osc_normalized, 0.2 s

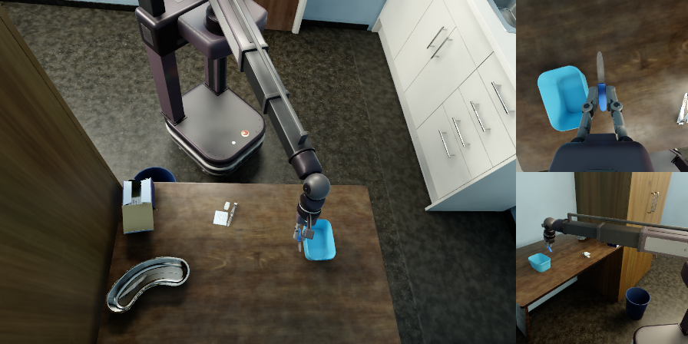R 854 -446 901, 28 -39 -88, -82 -58 0, 11. Camera 857 -799 1818, -24 41 -88, 73 68 12

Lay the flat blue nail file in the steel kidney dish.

[-0.174, -0.231, 0.142, -0.271, -0.176, -0.075, 1.00]
